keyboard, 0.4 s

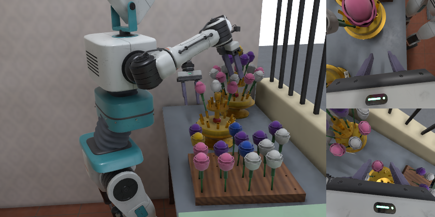R 339 388 1424, 34 94 8, 39 -6 -92, 70. L 136 562 1517, 8 91 -41, -98 1 -19, 54. Base. Camera 704, -1 36 93, 100 3 0

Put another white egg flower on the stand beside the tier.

R> d24 f10 s76 i1 e15
